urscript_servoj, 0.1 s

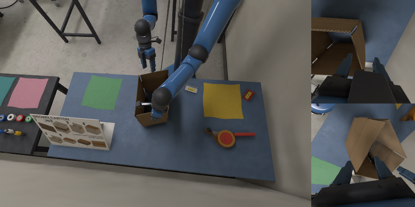R joints -20 -8 136 5 -103 40, 410 -76 309, 38 23 -90, 24 91 33, 63. L joints -11 38 73 9 -106 118, 646 71 304, 7 -17 -98, 97 25 2, 61. Torso joints 842. Base. Camera 833 208 1067, -29 -19 -94, -41 91 -6
servoj([-0.3477, -0.1324, 2.3724, 0.0889, -1.7893, 0.6968]) # right
rq_move(85) # right
servoj([-0.1915, 0.6625, 1.2803, 0.1610, -1.8414, 2.0609]) # left
rq_move(90) # left
set_torso([0.842])
set_base([0.000, 0.000, 0.0000])

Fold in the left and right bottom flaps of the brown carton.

servoj([-0.3690, -0.1252, 2.3642, 0.0639, -1.7959, 0.8484]) # right
rq_move(93) # right
servoj([-0.1974, 0.6404, 1.3163, 0.1584, -1.8234, 2.2234]) # left
set_base([0.000, 0.000, -0.0001])
